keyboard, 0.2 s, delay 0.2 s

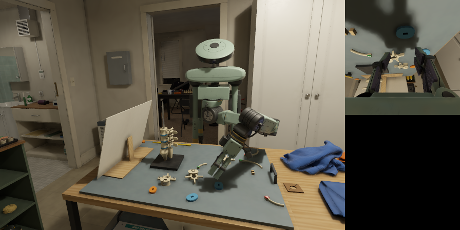R 154 412 724, -54 84 3, -19 -9 -98, 59. Base. Camera 1355, -1 24 97, 100 4 0

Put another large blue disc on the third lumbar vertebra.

> d1 f1 s1
